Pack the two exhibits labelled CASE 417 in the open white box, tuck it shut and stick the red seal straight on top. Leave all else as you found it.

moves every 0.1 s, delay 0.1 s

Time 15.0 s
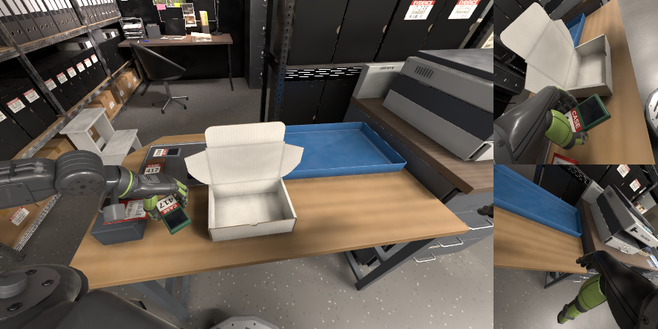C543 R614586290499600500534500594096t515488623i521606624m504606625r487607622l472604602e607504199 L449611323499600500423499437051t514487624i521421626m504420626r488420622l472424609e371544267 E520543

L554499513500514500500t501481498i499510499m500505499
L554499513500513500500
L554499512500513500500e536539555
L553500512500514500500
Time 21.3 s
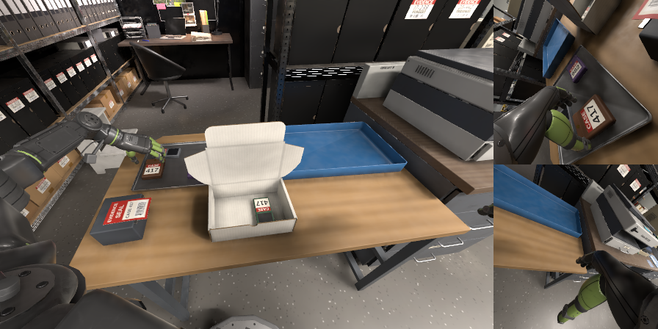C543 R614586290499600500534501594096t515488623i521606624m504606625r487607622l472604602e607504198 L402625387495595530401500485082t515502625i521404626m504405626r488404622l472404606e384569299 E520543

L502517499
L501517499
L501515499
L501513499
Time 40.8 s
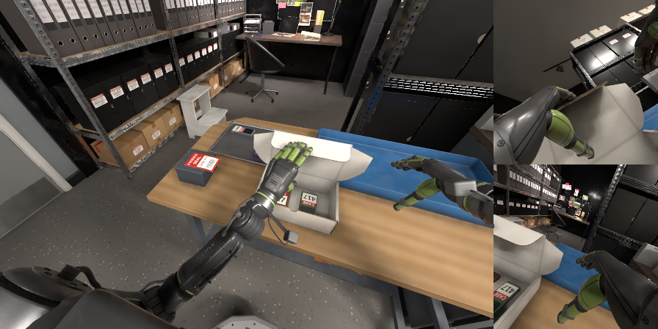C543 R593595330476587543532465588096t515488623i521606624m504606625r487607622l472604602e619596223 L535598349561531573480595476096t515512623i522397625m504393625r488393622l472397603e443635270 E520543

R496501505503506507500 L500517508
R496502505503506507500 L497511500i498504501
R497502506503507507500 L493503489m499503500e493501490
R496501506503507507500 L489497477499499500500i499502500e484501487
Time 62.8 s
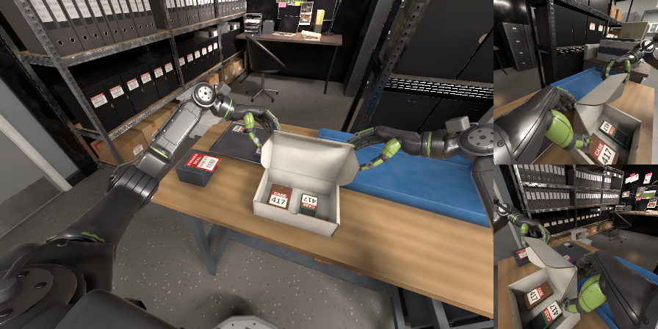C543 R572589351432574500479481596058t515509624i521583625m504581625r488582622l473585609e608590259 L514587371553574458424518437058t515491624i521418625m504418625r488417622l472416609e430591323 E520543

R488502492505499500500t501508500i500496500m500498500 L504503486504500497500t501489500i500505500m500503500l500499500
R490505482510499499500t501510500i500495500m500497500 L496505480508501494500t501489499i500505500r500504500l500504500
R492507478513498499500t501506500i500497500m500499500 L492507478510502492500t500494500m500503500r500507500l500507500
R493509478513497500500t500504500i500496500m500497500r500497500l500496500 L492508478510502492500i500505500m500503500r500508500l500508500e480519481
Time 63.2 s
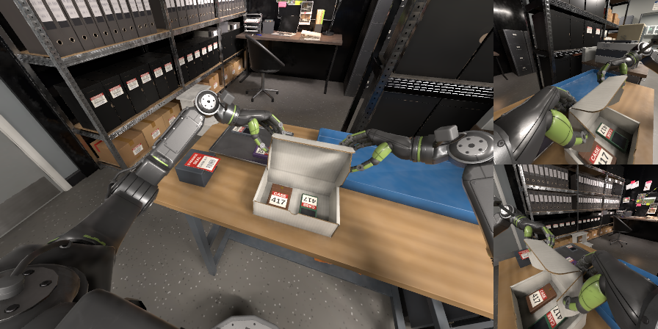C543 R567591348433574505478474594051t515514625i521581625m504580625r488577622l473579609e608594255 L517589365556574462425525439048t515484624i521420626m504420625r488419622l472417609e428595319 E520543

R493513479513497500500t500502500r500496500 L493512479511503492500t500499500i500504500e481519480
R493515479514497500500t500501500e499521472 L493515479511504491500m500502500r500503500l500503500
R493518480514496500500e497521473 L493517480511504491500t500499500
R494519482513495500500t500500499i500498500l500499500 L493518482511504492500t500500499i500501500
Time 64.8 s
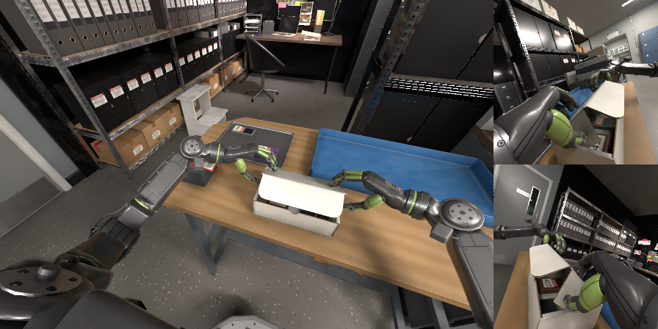C543 R561608331432570524459437566049t515515625i521580626m504577625r488573622l473575609e604614235 L510604351566571477426560470054t515488625i521419626m504419626r488424623l472421610e418613301 E520543

L496484501490492510500t500517498i500484499m500482499r500477499l500483495
L495488492490491511500i500490498
L495490487490491511500r500495499l500497499
L496492484490492511500l500499500
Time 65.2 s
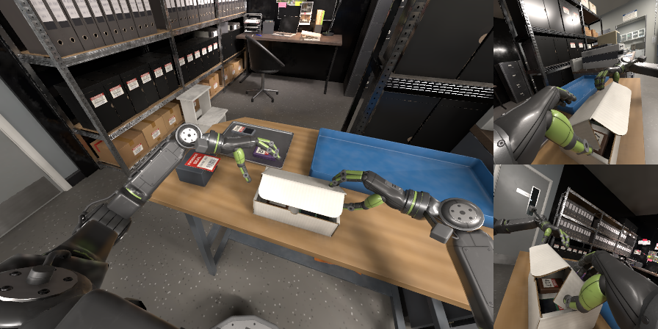C543 R561608331432570524459437566049t515515625i521580626m504577625r488573622l473575609e604614235 L508599350558577474422543454094t515508624i521399626m504398625r488398622l472401605e413606306 E520543

L497493484489492511500l500498499
L497492484489492511500
L499493484489492511500
L511496486490492511500
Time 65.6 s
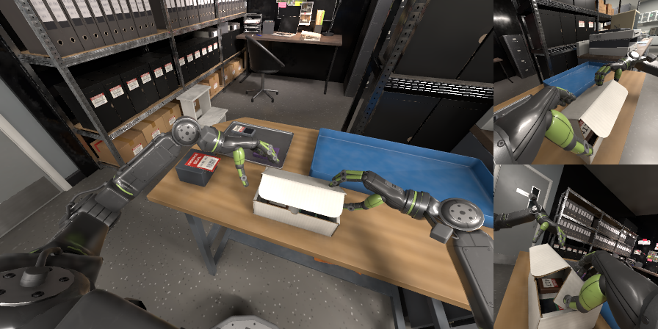C543 R562608331432570524459437566049t515515625i521580626m504577625r488573622l473575609e604614235 L507596343549581467424521439095t515508624i521398625m504398625r488397622l473400605e409599308 E520543

R501499499500499499500 L524499489490492510500
R507496501501498495500 L532501490490492510500
R512493505501496491500t500497500i500502500m500505500r500510500l500507500 L534503490491492510500
R512495514501494487500 L529506492493494507500
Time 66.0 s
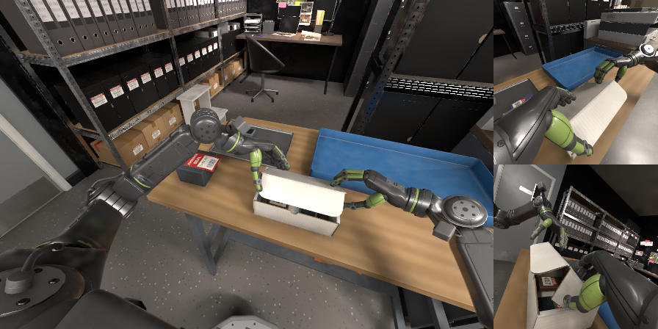C543 R564608332435573523454439565049t515515625i521580626m504577625r488573622l473575609e605612236 L517597339540582460430500428095t515508624i521398625m504398625r488397622l473400605e417596315 E520543

R508499522501493485500l500506500 L522509496496497504500
R503501526502493484500l500504500 L514510498498499502500
R502503528502493484500 L508510499
R502504529502493484500 L504507498
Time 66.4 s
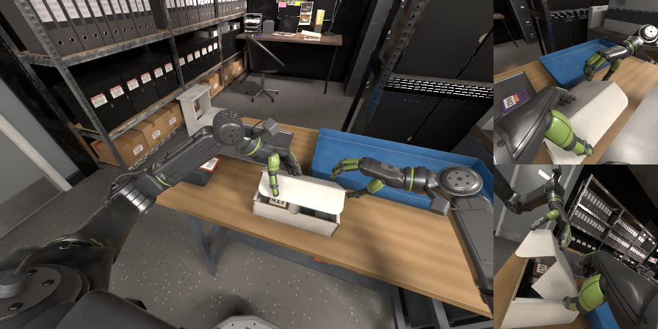C543 R567609342451585519436450558055t515512625i521582626m504582625r488582622l472583609e606604249 L525600337538582458434492425096t515508624i521398625m504397625r488397621l473400605e427596319 E520543

R502504528502493483500
R502504528502493483500 Lr499501500
R501504528502493484500
R497505526501493484500
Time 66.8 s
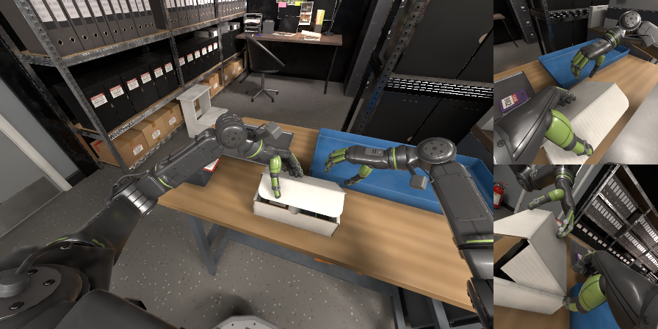C543 R569612354471594516419466548055t515512625i521582626m504582625r488583622l472584609e602594264 L526601337538582458434492425096t515508624i521398625m504397625r488397621l473400604e428597319 E520543

R492506522502493484500
R485507517502493484500 Lm500501500
R480509514502493484500 Lm500501500
R478511512502494485500 Lm500502501
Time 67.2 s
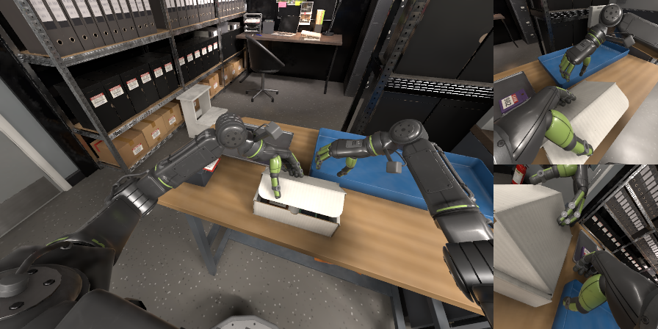C543 R565615363492598516409486538055t515512625i521582626m504582625r488583622l472584609e594585276 L526601337538582458434492425096t515508624i521398625m504397625r488397621l473400604e428597319 E520543

R480513509502495487500
R484514504501497492500
R489514500 Lr499501501
R495510498
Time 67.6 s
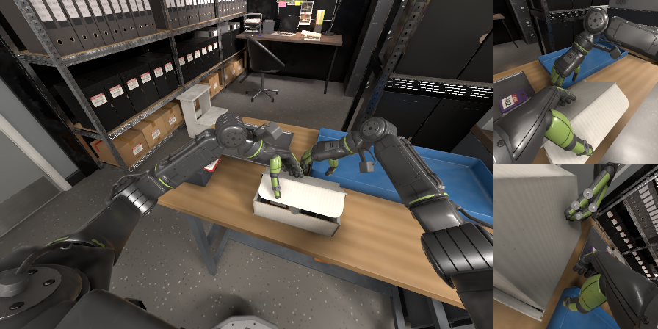C543 R558622367507598518405501532055t515512625i521582626m504582625r488583622l472584609e587584281 L526601337538582458434492425096t515508624i521398625m504397626r488397621l473400604e428597319 E520543

hold
R500499499
Lm500502500
L499501499500500500500t500493501i500506500m500506500r500506500l500505503
R499499496 L498504501503498499500t500487501i500513501m500511500r500512500l500510504
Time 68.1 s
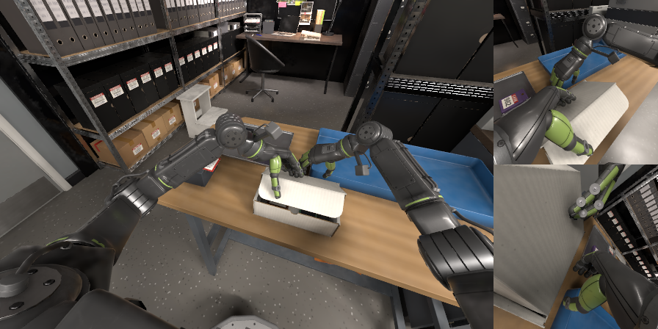C543 R557623367506598518405500532055t515512625i521582626m504582625r488583622l472584609e587585281 L526601337538582458434492425095t515508624i521398625m504398626r487397622l473400604e428597319 E520543

R498499493 L497507503506497497500i500512500m500512500r500512500
R497500491 L498507503507498497500t500496500i500504500m500505500r500505500l500502501
R497500492 L498507503507499497500t500503500i500502500m500505500r500505500l500501501
R499500495 L499508504507500496500t499496500m499500500r500501500l500503501
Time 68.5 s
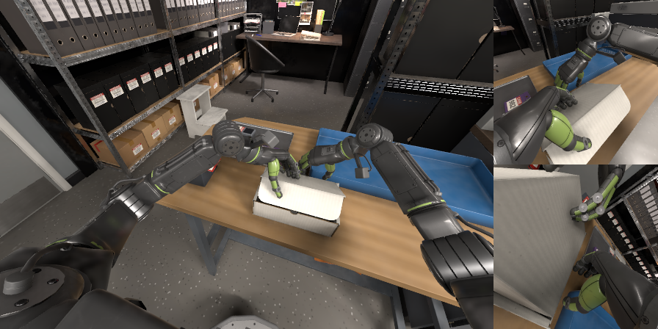C543 R556624365506598518405500532055t515512625i521582626m504582625r488583622l472584609e588587279 L526604339542584466436502423075t516499624i521410626m504407625r488407621l472407608e426599317 E520543

L499507504508500496500t499490501i500503500m500501500r500501500
R500499499 L498506503509500496500r500501500
L499506503509501495500i500502500m500501500l500501500
L499507503509501494500t498492500i500502500m500502500l500501500
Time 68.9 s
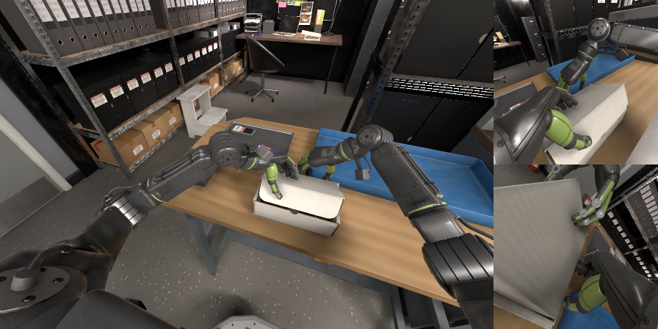C543 R556624364506598518405500532055t515512625i521582626m504582625r488583622l472584609e589588278 L526607341547585476436514424069t518495625i521413626m504409625r488409621l473411609e422602313 E520543

L499507502509501494500t498492500i500503500r500502500
Ri501500500 L499507500507501496500t498490500i500504500m500502500l500501500
L499507498506501498500t497489500i500504500m500503500l500502500
L499507497t496503499i500496500m500501500l500497500
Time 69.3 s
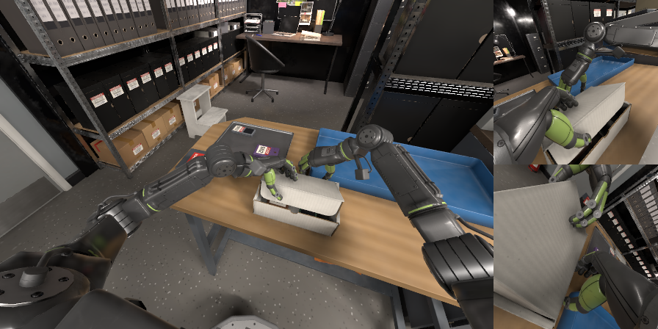C543 R556624364506598518405500532055t515512625i520582626m504582625r488583622l472584609e589588279 L526610341552584484436526427062t518491625i521417626m504411625r488411621l473413609e419605309 E520543

L499505497502500500500t495505499
Lt495506499i500495500r499500500
Lt495502499m500502500
R500499499 L500499499500500500500r499501500
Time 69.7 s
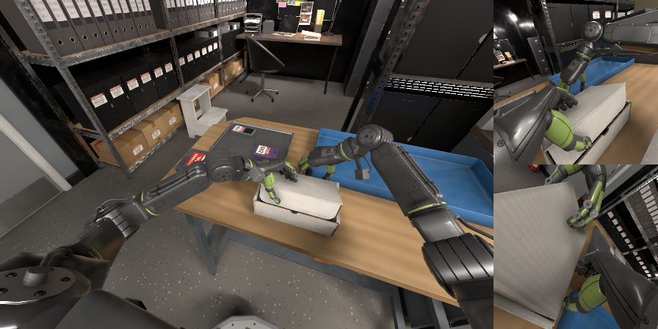C543 R556624364506598518405500532055t515512625i521582626m504582625r488583622l472584609e589588278 L526611341553584486436528428071t517498624i521412626m504410625r488410621l473410609e418607308 E520543

Lt495498500
Lt496496500
Lt496496500
Lt496495500m499502500
Ri501500499 Lt496494500r501501501
L499501500
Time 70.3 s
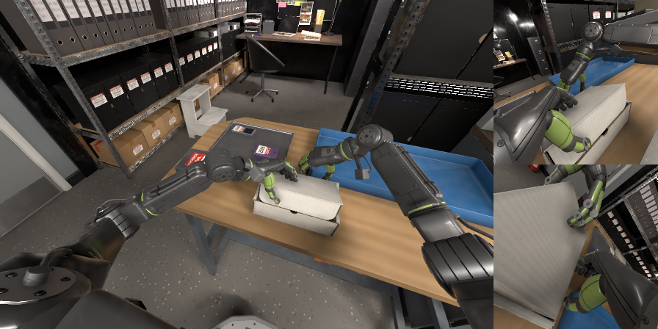C543 R556624364506598518405500532055t515512625i521582626m504582625r488583622l472584609e589588279 L526611340553584486437528428072t515498624i521412626m504411625r487411621l473410609e418607308 E520543

L499503500501500501500t496493500m500503500
R499499498 L498506499t496493500
L498508497501500502500t496493500r500502500
R501493499 L498508496499499504500
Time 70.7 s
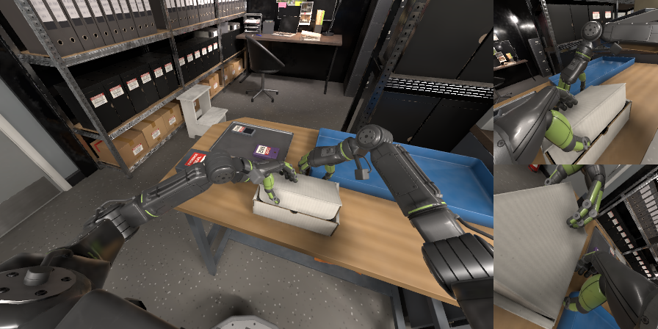C543 R556624364506598518405500533055t515512625i521581625m504582625r488583622l472584609e589588279 L525612340553584488437529428070t514496624i521412626m505411625r488410622l473410609e417607307 E520543

R504484500i501501501 L498506495495496507500m499504500
R509475498501500502500 L497505495492494509500t499493501r499504500
R513471494501500505500i500500501 L496504495492493509500m499506500
R517472485501499509500 L497506494493495508500r498506500
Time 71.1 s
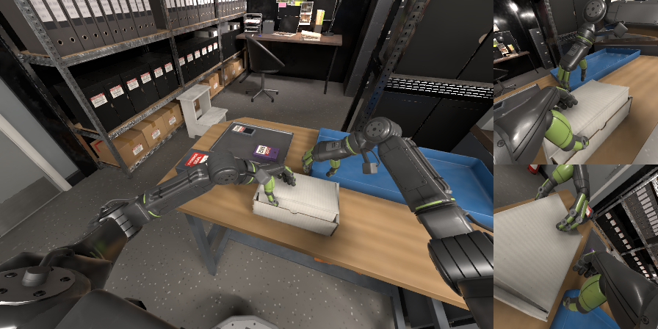C543 R559616364504598518405498532055t515512625i522582625m504582625r488583622l472584609e590586279 L524614339546588486439519423068t512494624i521412626m504411625r489408622l473410609e419607308 E520543

R519478476501498514500i499500500 L498508494496497506500t501496500r498507500
R521482470501498517500 L498510493497499504500t501498500
R520484469502498517500 L498511493498499504500t502500500m500498500r498508500
R520484469502499517500 L499508495t502504500m500497500r499507500
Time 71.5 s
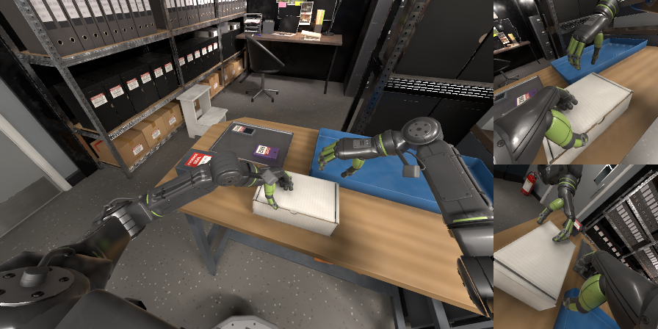C543 R566607354483596520407478530055t515512625i521582626m504582625r488583622l472584609e598588271 L523617337540590483441512420061t513490625i521412626m504415625r487411621l473410609e421607309 E520543

R520484469501498518500 L500504496498500502500t502505500
R520484469501498518500 L499499497
R519484469501498517500 L499491497
R519484469501498517500 L496482498499500501500
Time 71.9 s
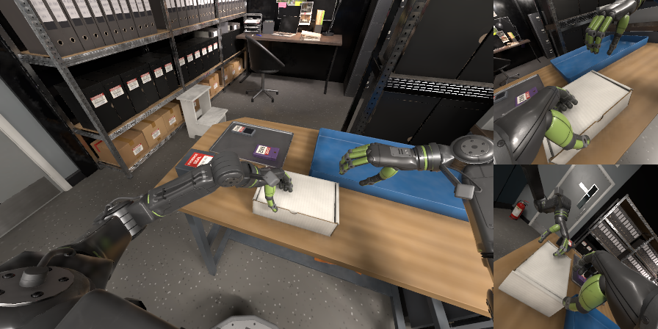C543 R574600341458588522416453527055t515512625i521582626m504582625r488583622l472584609e605594260 L523617336538591483441510420067t515494625i521412626m504412625r487414621l473410609e421607309 E520543

R519484470502498517500 L492476500501500500500r500499500
R517487473501498516500e508507480 L478477504504499500500r501496500
R513489478501498513500e506504485 L462481506507498501500r501495500
R507493486500499508500e502503492 L451484508509497501500
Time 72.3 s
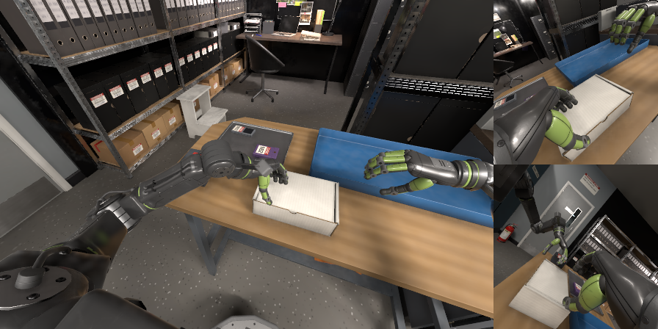C543 R581594329438575523429434524055t515512625i521582626m504582625r488583622l472584609e609598250 L516608338538592487442513419067t515494625i521412626m504412625r487413621l473410609e418603311 E520543

R502496494 L448486509510498501500
L449486509510498501500
L450486509509497501500
L450486508509497502500
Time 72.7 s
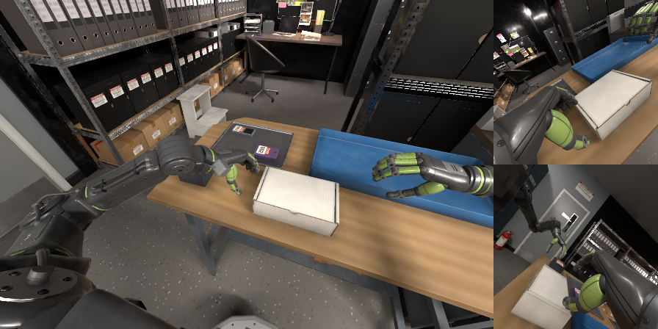C543 R583593326434572522432430524055t515512625i521582626m504582625r488583622l472584609e610600248 L495602342537593502445524420067t515494625i521411626m504412625r488411621l473410609e398594303 E520543

L450487508509498502500
L455488508508498501500
L465489507507498501500
L472490505507498501500e488411477
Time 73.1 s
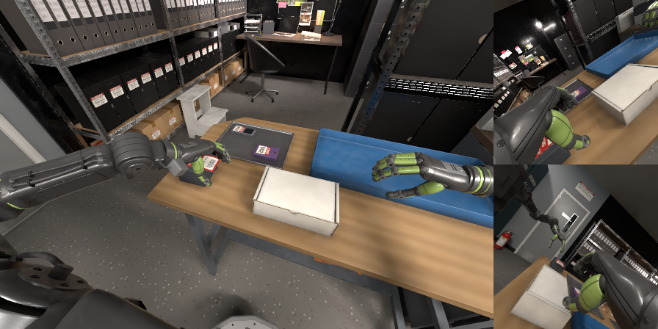C543 R583592327434572522432431524055t515512625i521582626m504582625r488583622l472584609e610600248 L475597346534593515447533422067t515494625i521411626m504412625r488411621l473410609e378570288 E520543

L472491504506499501500e497425476
L462488506507498501500
L453486508509497501500
L449486508510497502500
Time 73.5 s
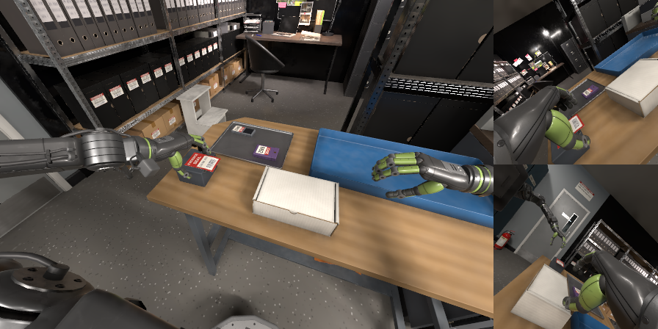C543 R583593327434572522432431524055t515512625i521582626m504582625r488583622l472584609e610599248 L460593349532591526448540424067t515494625i521411626m504412625r488411621l473410609e374538277 E520543

L450487507509498502500
L455488507508498502500
L464490506507498501500
L480494503504499501500
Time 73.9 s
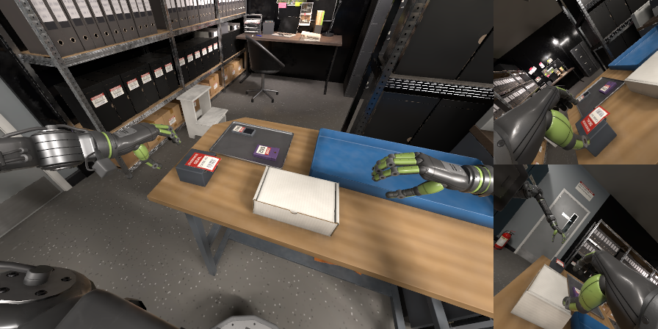C543 R583592327434572522432431524055t515512625i521582626m504582625r488583622l472584609e610600248 L440587353529587539450548428067t515494625i521411626m504412625r488411621l473410609e375528261 E520543

hold
L500499500
hold
hold
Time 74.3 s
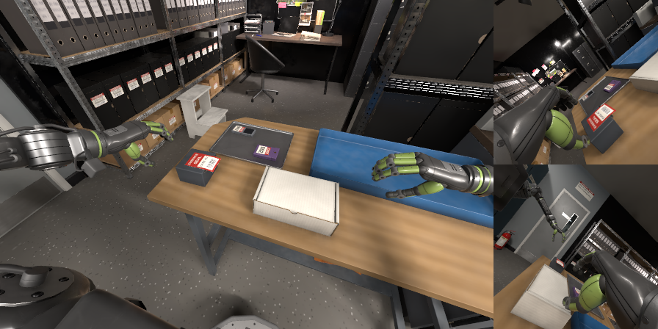C543 R583593327434572522432431524055t515512625i521582626m504582625r488583622l472584609e610599248 L436586354528587541450550429067t515494625i521411626m504412625r488411621l473410609e375528258 E520543

hold
hold
R501500499
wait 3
L500499499 B501504500
B504515502
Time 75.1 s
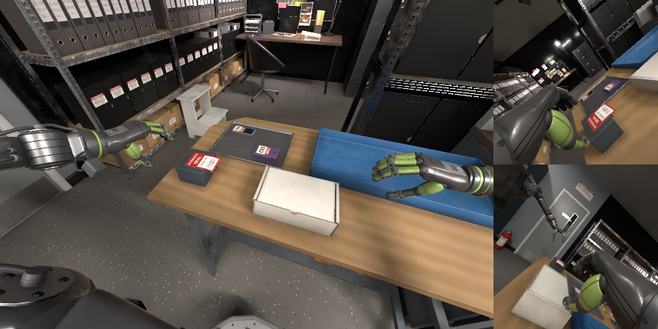C543 R583593327434572522432431524055t515512625i521582626m504582625r488583622l472584609e610599248 L436586354528587541450550429067t515494625i521411626m504412625r488411621l473410609e375527259 E520543

B508529504
B511541505
L494503504500500499500 B513547505
R498499502 B513547505
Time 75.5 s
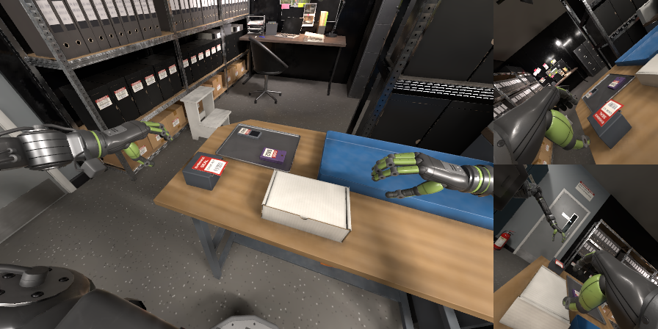C543 R582593327434572522432430523055t515512625i521582626m504582625r488583622l472584609e609600249 L435586354528587541450550429067t515494625i521411626m504412625r488411621l473410609e373527259 E520543

B510539505
B507526503
hold
hold
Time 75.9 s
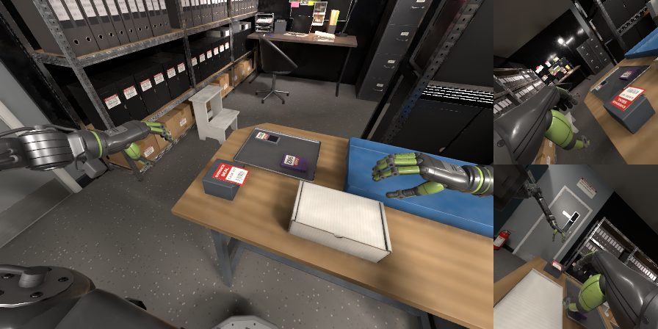C543 R584592326435572522432431524055t515512625i521582626m504582625r488583622l472584609e612599247 L437587353529587541450550429067t515494625i521411626m504412625r488411621l473410609e377528257 E520543

hold
hold
hold
hold
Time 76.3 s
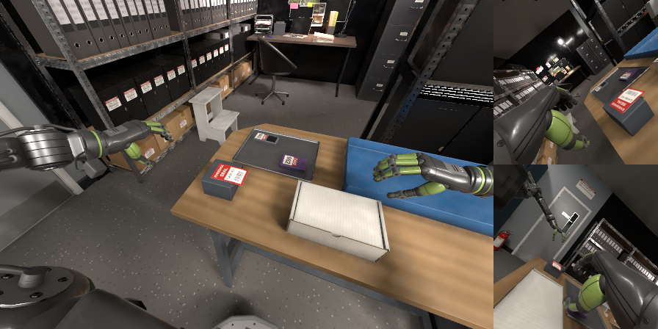C543 R583593327434572522432430524055t515512625i521582626m504582625r488583622l472584609e609599249 L436586354528587541450550429067t515494625i521411626m504412625r488411621l473410609e373528259 E520543

hold
hold
hold
hold
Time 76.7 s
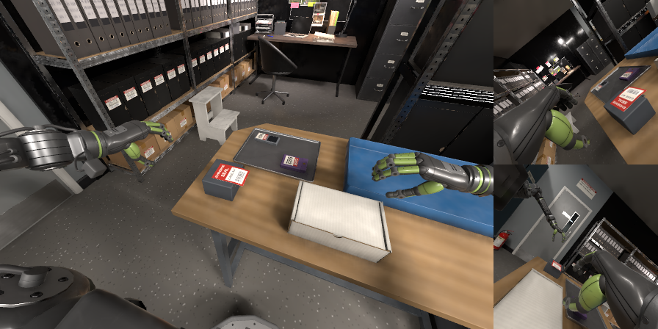C543 R583593327434572522432431524055t515512625i521582626m504582625r488583622l472584609e611599248 L436586354529587541450550429067t515494625i521411626m504412625r488411621l473410609e375528258 E520543

R491501503
R480503507
R466506513
R455507517
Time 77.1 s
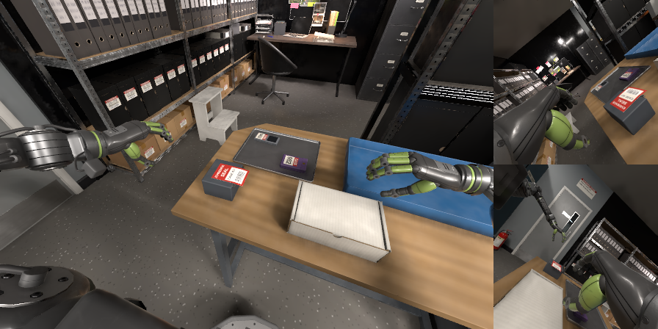C543 R579593328434572522432431524055t515512625i521582626m504582625r488583622l472584609e609601249 L436586354529587541450550429067t515494625i521411626m504412625r488411621l473410609e374528258 E520543

R449508519
R449508519
R450508519
R449508519e479507516
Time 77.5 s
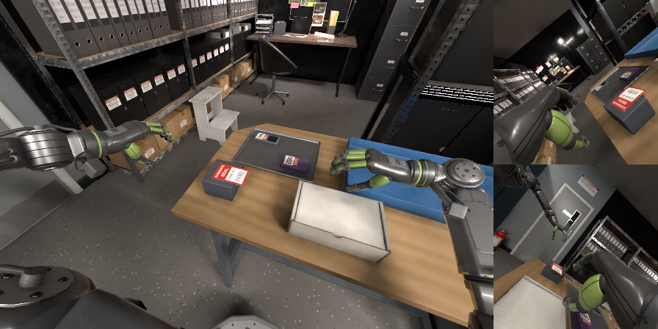C543 R558597336434572522432431524055t515512625i521582626m504582625r488583622l472584609e601606255 L436586354529587541450550429067t515494625i521411626m504412625r488411621l473410609e375528258 E520543

R450508519e479505516
R450508519
R450508519
R450508519
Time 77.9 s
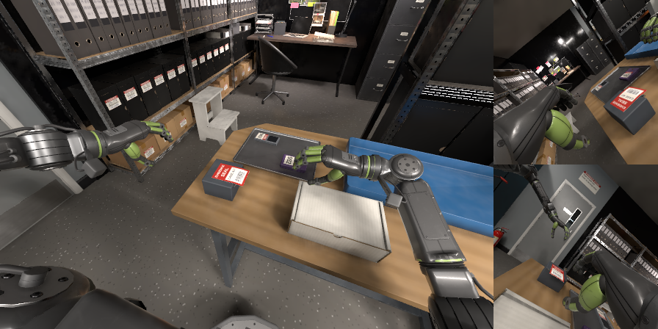C543 R536601345434572522432431524055t515512625i521582626m504582625r488583622l472584609e591608263 L436586354529587541450550429067t515494625i521411626m504412625r488411621l473410609e375528258 E520543

R449508519
R450508518501501500500
R455509517
R462511514
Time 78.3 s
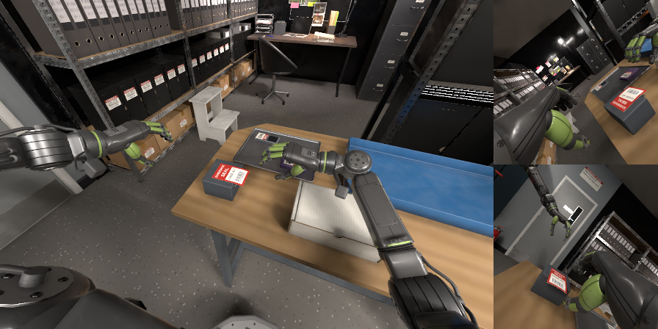C543 R513605353434572522432431524055t515512625i521582626m504582625r488583622l472584609e578608271 L436586354529587541450550429067t515494625i521411626m504412625r488411621l473410609e375528258 E520543

R475512509
R489510503
R498506500
hold
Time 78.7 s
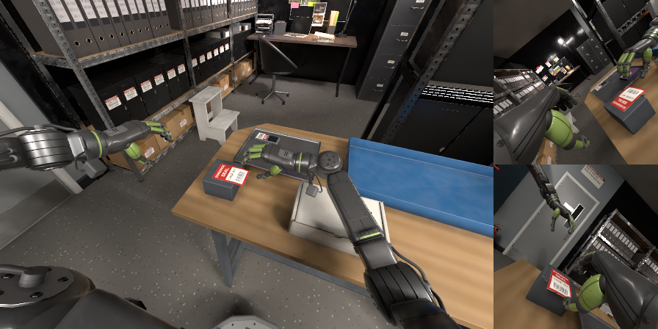C543 R502610358435572523432431524055t515512625i521582626m504582625r488583622l472584609e569608274 L436586354529587541450550429067t515494625i521411626m504412625r488411621l473410609e375528258 E520543

R501499499
hold
R500500499t500504500i500495500m500495500r500495500l500495500
R497506501
R494513503t500505500i500495500m500495500r500495500l500495500e497498503
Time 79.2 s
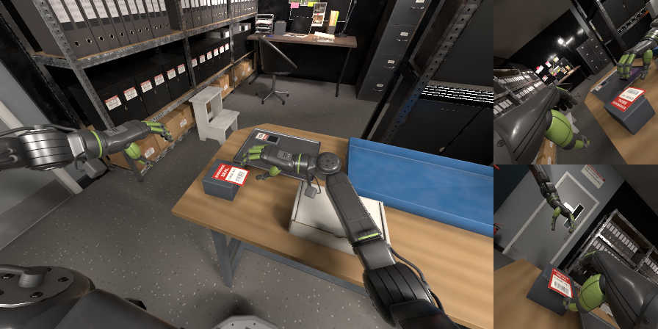C543 R502611358435572523432431524053t515512625i521581626m504581625r488582622l472583609e569609274 L436586354529587541450550429067t515494625i521411626m504412625r488411621l473410609e375528258 E520543

R490518504t500505500i500495500m500495500r500495500l500496500e498496504
R489518504500499501500e496495505
R489513503t500503499m500499499e494495505
R490507503t501510498i500494499m500497499e494496505
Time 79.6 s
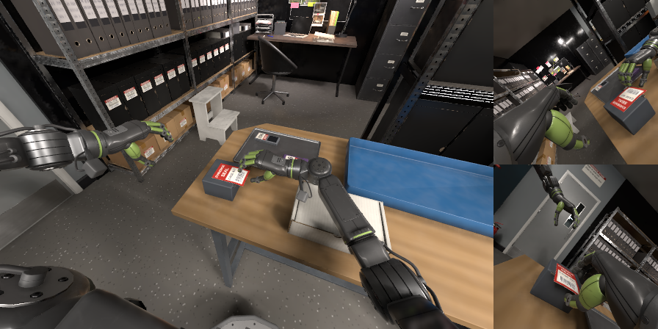C543 R497618360434572522432430523041t515518625i521574626m504574625r488575622l472577609e567607276 L436586354529587541450550429067t515494625i521411626m504412625r488411621l473410609e375528258 E520543

R494502501t500501500i500499500m499500500
Ri500501500m500500501
hold
hold
